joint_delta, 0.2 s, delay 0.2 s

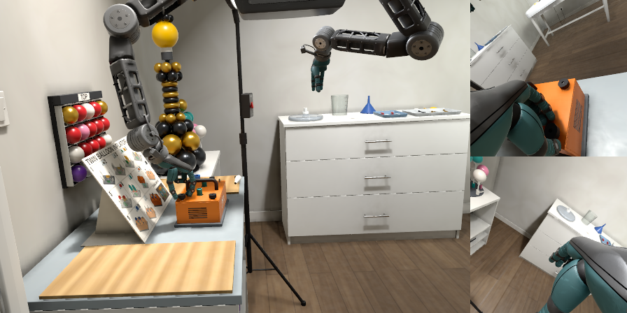R joints 5 43 -47 134 0 -83 61, 371 -139 394, 0 0 -100, 100 -1 0, 96, tips 15 -12 123, 21 106 124, 4 106 125, -13 107 122. L joints -37 59 -67 75 -131 -38 147, -113 363 107, -1 0 -100, -60 80 1, 31, tips 15 -24 124, 24 -69 125, 6 -70 125, -10 -40 65. Torso joints 645. Base. Camera -1239 100 476, 97 7 -22, 6 -100 -6

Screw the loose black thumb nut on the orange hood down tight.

R500500500499500501500500 L365382655501807377566500t500500500i500500500m501501500r500500501 B500500500
